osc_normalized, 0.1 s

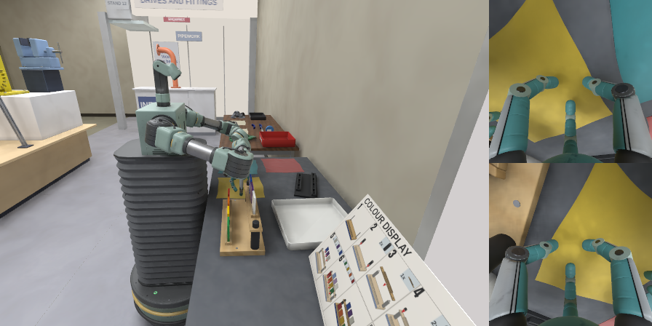R 397 -103 28, 0 0 -100, 4 100 0, 44, tips 0 -30 146, 26 15 147, -26 15 146. L 399 73 28, 0 0 -100, 4 100 0, 44, tips 0 30 147, 26 -15 146, -26 -15 146. Base. Camera 314 -1198 617, 8 93 -37, 100 -8 1

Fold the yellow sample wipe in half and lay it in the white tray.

[0.000, 0.002, -0.017, 0.000, 0.000, 0.000, 0.38, 0.000, 0.000, 0.000, 0.000, 0.000, 0.000, 0.000, 0.000, 0.000, 0.000, 0.000, -0.016, 0.000, 0.000, 0.000, 0.38, 0.000, 0.000, 0.000, 0.000, 0.000, 0.000, 0.000, 0.000, 0.000, 0.000, 0.000, 0.000]
